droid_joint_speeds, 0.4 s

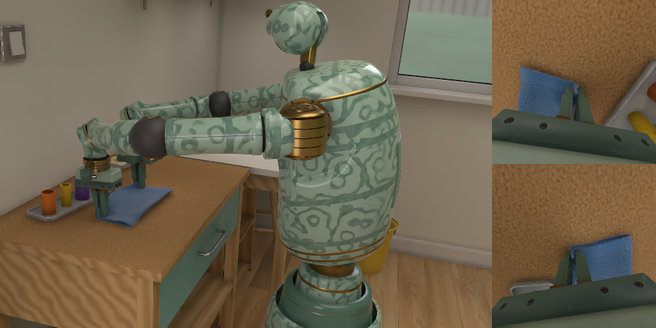R joints 88 17 -80 68 113 -110 2, 595 -100 779, -7 1 -100, -99 11 7, 9. L joints 99 16 -102 61 124 -95 -23, 614 121 777, -8 1 -100, 99 -11 -8, 7. Torso joints 208. Base. Camera 56 1313 1361, 14 -94 -32, -98 -18 7

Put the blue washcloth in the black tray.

[0.02, 0.01, -0.01, 0.04, 0.03, -0.03, 0.04, 0.96, 0.03, 0.03, 0.00, 0.07, 0.01, -0.01, 0.04, 0.94, 0.000, 0.000, 0.000, 0.000]
